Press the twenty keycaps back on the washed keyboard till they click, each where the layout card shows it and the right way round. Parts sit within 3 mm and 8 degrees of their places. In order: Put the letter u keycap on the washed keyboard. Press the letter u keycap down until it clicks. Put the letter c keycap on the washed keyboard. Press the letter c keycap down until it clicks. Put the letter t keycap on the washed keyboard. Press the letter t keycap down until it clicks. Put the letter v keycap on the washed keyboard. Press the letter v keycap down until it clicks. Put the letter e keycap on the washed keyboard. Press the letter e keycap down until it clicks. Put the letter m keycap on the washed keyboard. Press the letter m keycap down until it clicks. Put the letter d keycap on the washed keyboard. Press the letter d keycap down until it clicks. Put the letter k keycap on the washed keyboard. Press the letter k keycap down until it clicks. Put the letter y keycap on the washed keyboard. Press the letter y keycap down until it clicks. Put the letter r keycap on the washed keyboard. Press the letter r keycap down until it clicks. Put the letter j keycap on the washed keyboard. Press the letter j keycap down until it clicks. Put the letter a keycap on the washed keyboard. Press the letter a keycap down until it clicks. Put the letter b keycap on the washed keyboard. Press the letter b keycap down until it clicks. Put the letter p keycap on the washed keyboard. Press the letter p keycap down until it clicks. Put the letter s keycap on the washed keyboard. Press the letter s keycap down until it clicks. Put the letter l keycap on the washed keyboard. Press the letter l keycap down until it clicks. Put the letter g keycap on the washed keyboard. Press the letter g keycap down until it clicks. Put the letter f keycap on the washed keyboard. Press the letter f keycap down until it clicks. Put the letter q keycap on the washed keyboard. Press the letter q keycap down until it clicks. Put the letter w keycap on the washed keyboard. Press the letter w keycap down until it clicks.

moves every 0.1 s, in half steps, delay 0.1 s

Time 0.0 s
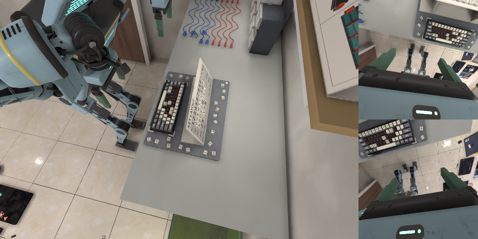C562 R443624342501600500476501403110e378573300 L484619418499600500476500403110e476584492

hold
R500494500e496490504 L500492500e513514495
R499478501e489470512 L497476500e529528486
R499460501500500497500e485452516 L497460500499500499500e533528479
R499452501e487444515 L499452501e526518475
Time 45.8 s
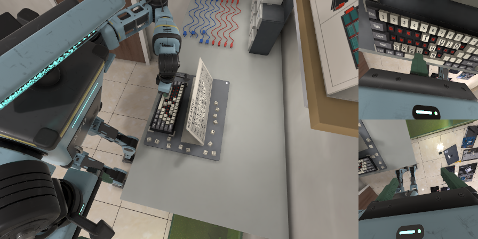C562 R451613254501600500476501403110e383558216 L478685380487599503478500402000e473621454

L500516500
L500518500
L500520500
hold
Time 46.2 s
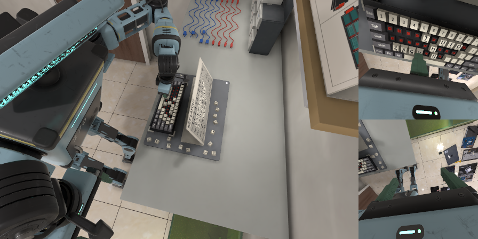C562 R451613254501600500476501403110e383558216 L478685380488599503478500402000e473621454

hold
L500506500
L500488500500500500500
L503466500
L506442500499502499526e497470500
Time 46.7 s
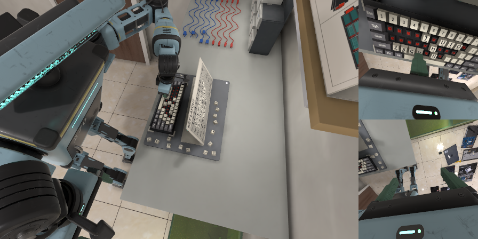C562 R451613254501600500476501403110e383558216 L479684380487599503478500402000e473620454

L520416499500502500500
L537398495500502500500
L558398493501504501500
L575410489501504501500
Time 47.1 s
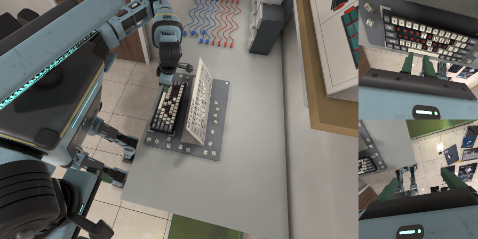C562 R451613254501600500476501403110e383558216 L484665380488599503477500403026e474612452

L593428487501504501500
L605448485500506500500e535476456
L614476485500506500500e536482449
L617500485500506500500e537494444
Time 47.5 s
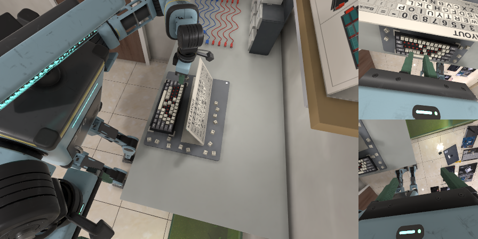C562 R451613254501600500476501403110e383558216 L505651377487599503473500404026e481607443

L615528486e540508439
L608550488501504499500e536518443
L596574490501506499500e530530449
L580594492e526542453
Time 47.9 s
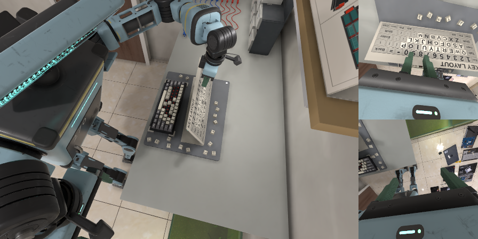C562 R451613254501600500476501403110e384559216 L529658374486599504470500405026e489610430

L556596495500504497500e520538464
L537596498
L517584502501502499500
L506560503
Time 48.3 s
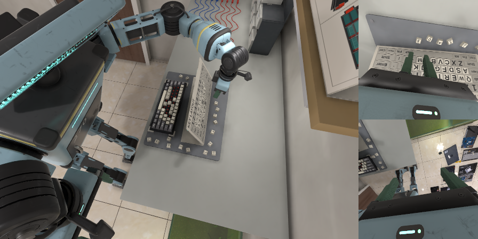C562 R451613254501600500476501403110e383558216 L539678373486599504467500405026e492619424

L500534500
L499518499
hold
L500504500
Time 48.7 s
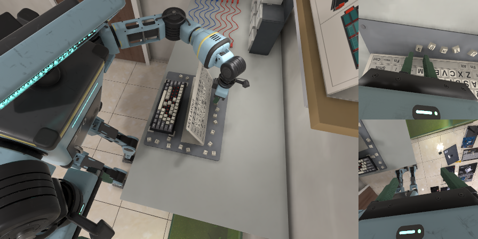C562 R451613254501600500476501403110e383558216 L539684373487599505467500406026e492621424

hold
hold
L499508501
L499518501
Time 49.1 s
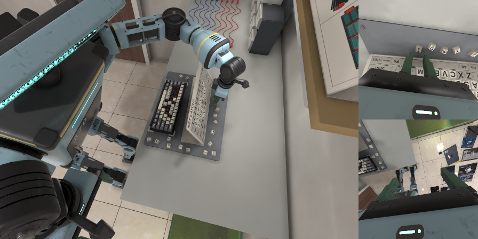C562 R451613254501600500476501403110e383558216 L539685373487599505467500406026e492621424

L499524501
L499524501
L497520500
L497516500
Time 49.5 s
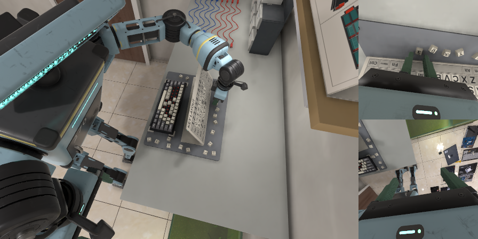C562 R451613254501600500476501403110e383558216 L539689374487599505467500406026e492624424

hold
L499504501499500499483
hold
hold
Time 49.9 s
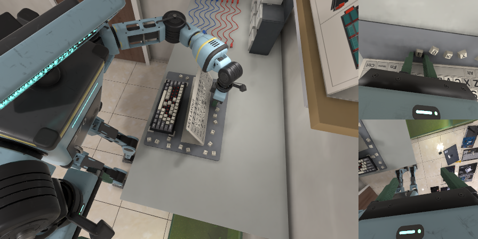C562 R451613254501600500476501403110e383558216 L539691374488599504467500406015e491624425

hold
hold
L501492499
L504478498
L504460498
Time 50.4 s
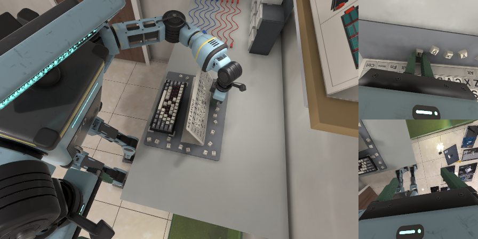C562 R451613254501600500476501403110e383558216 L539690374487599504467500406015e492624425

L501444499e500470503
L490418502501498501500e495458512
L476394505501496501500e491452519
L458388510e483448531
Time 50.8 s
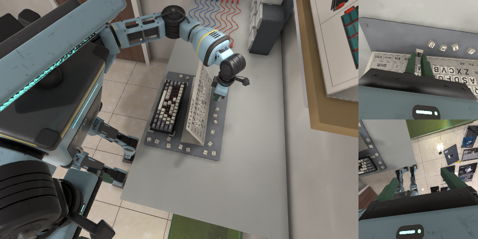C562 R451613254501600500476501403110e383558216 L538675374488599504468500405015e491615427

L440398516499496501500
L425418521
L408434524500496503500
L395460529500494503500
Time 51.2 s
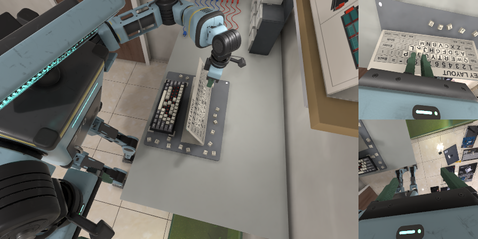C562 R451613254501600500476501403110e383558216 L524655377488599504470500405015e484608438

L388490531500494503500e454496566
L392526529500494503500
L404556526
L422582521500496503500
